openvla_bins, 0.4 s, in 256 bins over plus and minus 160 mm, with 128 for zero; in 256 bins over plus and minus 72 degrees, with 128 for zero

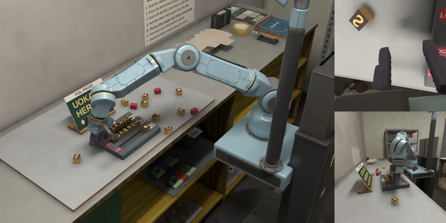R -274 113 1552, -27 84 47, 51 -29 81, 38. Camera 1064, 0 -82 -57

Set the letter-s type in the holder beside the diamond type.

95 150 112 138 91 115 136
